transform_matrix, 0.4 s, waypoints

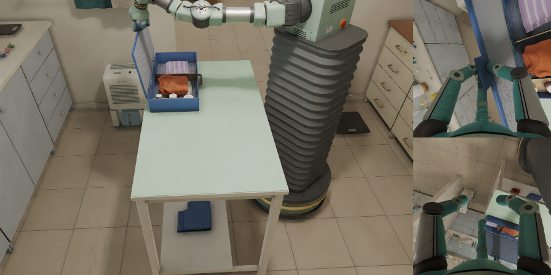R 380 -223 1204, 34 13 -93, -56 82 -9, 60, tips 0 -38 147, 33 19 147, -33 19 147. L 633 629 1181, 49 1 -87, -44 -86 -25, 7, tips 0 20 146, 6 -3 147, -7 -4 147. Base. Camera -805 1390 1855, 57 -48 -66, -65 -76 -1
right matrix: -0.756 -0.561 0.339 0.380 -0.554 0.823 0.128 -0.223 -0.350 -0.091 -0.932 1.204; gripper: 0.060; thumb: 0.000 -0.038 0.147; index: 0.033 0.019 0.147; middle: -0.033 0.019 0.147
left matrix: 0.755 -0.439 0.487 0.633 -0.506 -0.863 0.007 0.629 0.417 -0.251 -0.874 1.181; gripper: 0.007; thumb: 0.000 0.020 0.146; index: 0.006 -0.003 0.147; middle: -0.007 -0.004 0.147
base: 0.000 0.000 0.000

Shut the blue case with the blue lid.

right matrix: -0.756 -0.561 0.338 0.379 -0.553 0.823 0.129 -0.224 -0.350 -0.090 -0.932 1.204; index: 0.033 0.019 0.146
left matrix: 0.751 -0.438 0.494 0.631 -0.511 -0.860 0.015 0.625 0.418 -0.263 -0.869 1.182; gripper: 0.000; thumb: 0.000 0.015 0.145; index: 0.001 -0.001 0.144; middle: -0.002 -0.001 0.144
